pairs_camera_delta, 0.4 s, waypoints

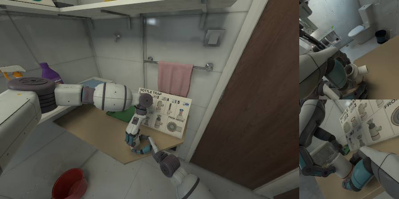R -92 304 672, -94 18 28, 14 -56 81, 58, tips 23 18 153, 30 96 155, 6 97 154. L -92 241 627, 2 82 57, 39 -53 75, 53, tips 25 -20 153, 34 -97 155, 8 -91 154. Base. Camera 661, 0 -82 -57

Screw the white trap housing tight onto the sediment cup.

R: position x=+1 y=+1 z=+0 rotation rx=+0.1 ry=-0.9 rz=-0.5 grip=-15 thumb thumb_x=-4 thumb_y=+37 thumb_z=-9 index index_x=+0 index_y=-23 index_z=-5 middle middle_x=+1 middle_y=-12 middle_z=-3 | L: position x=-3 y=-1 z=+1 rotation rx=+0.0 ry=+0.6 rz=+1.0 grip=+2 thumb thumb_x=+0 thumb_y=+1 thumb_z=+0 index index_x=+0 index_y=-1 index_z=+0 middle middle_x=+0 middle_y=-1 middle_z=+0 | base forward=+0 left=+0 turn_left=+0.0
